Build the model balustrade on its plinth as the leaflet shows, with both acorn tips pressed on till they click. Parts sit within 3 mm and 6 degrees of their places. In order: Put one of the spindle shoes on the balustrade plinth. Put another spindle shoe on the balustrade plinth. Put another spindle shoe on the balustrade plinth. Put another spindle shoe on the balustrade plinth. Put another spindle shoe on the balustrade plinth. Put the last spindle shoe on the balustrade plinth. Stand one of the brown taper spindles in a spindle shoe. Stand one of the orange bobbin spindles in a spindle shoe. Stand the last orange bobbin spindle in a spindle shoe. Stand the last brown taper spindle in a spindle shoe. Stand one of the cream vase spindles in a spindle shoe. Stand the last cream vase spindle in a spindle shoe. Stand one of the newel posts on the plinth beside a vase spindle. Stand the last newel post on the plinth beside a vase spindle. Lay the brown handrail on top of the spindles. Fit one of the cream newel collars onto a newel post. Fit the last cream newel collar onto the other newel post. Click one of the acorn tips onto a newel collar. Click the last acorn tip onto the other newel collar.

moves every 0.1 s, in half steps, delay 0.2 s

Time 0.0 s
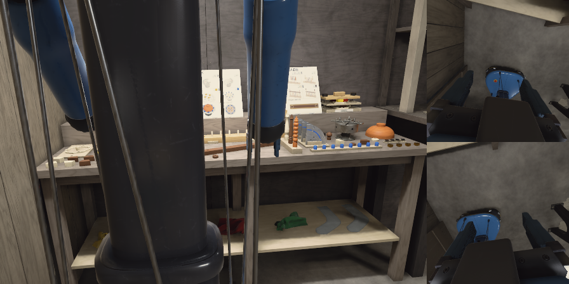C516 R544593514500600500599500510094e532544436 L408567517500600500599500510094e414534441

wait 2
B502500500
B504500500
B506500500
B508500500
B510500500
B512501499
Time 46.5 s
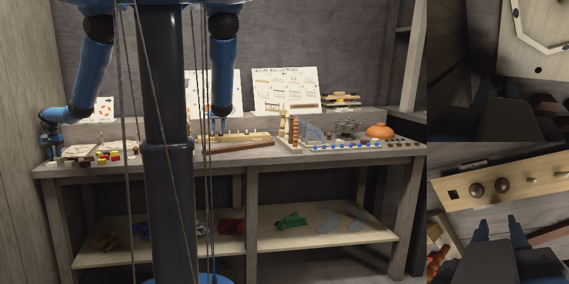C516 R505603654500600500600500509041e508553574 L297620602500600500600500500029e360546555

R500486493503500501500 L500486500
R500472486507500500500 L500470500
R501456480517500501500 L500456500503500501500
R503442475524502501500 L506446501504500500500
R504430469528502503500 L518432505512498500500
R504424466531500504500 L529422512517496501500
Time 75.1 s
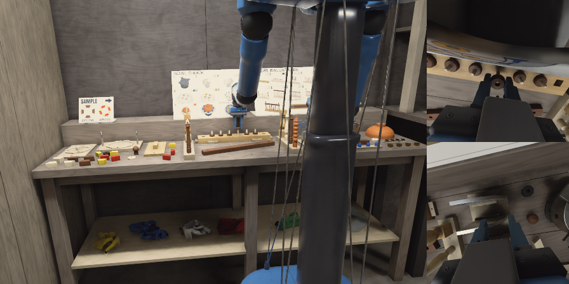C516 R642590667497594534600500509041e646558571 L535603672500600500600500509028e538542592

L500510500
L500510500
L502510499
L502510499
L501510497
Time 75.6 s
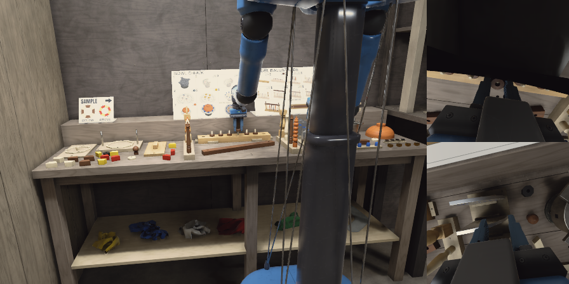C516 R642590667497594534600500509041e646558571 L535606673500600500600500509028e537542593

L501510497
L501510497
L502510499
L500510500
L500510500
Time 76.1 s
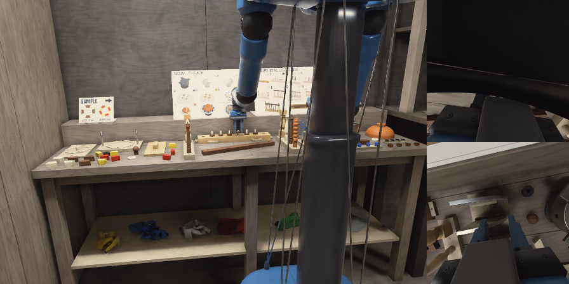C516 R642590667497594534600500509041e646558571 L535609672500600500600500509028e538542593

L499510498
L499508498
L500506500
hold
hold
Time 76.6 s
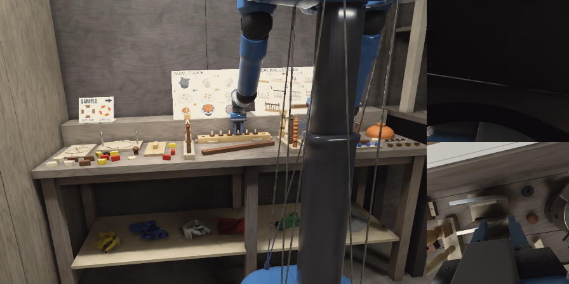C516 R642590667497594534600500509041e646558571 L535612672500600500600500509028e537541593

hold
L502500499500500500513
L502498499
hold
hold
hold
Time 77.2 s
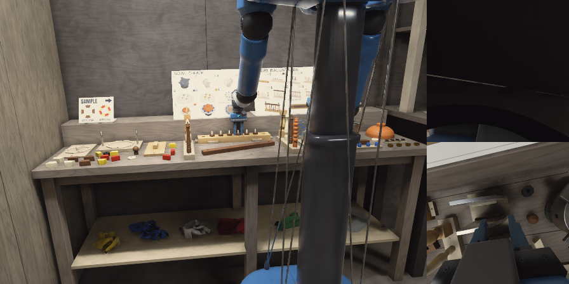C516 R642590667497594534600500509041e646558571 L535612672500600500600500509031e538541593

hold
hold
R500498500 L498498501
R500488500e500490500 L498488501e500488500
R500474500e499474498 L500474500e500474500
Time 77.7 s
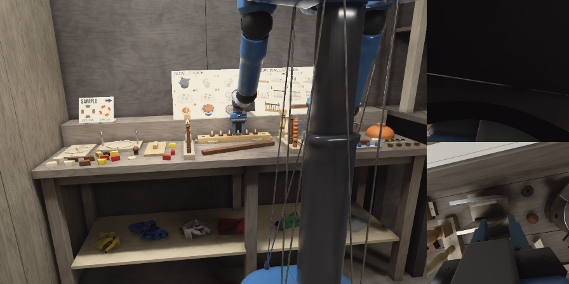C516 R642590667497594534600500509041e646558571 L535611672500600500600500509041e538541593

R500464500e501464497 L501464497e500464500
R501466497e501466497 L501466497e500466500
R501480497e501478497 L499480498e500478500
R500494500 L500494500
hold
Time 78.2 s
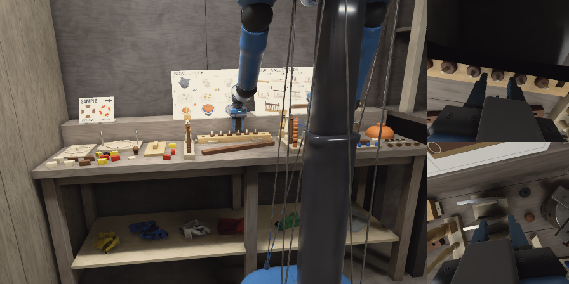C516 R642583667497594534600500509041e646552571 L535604672500600500600500509041e538535593

hold
hold
hold
R490494488502500499497 L487486491
R477490475 L472474482503500501500
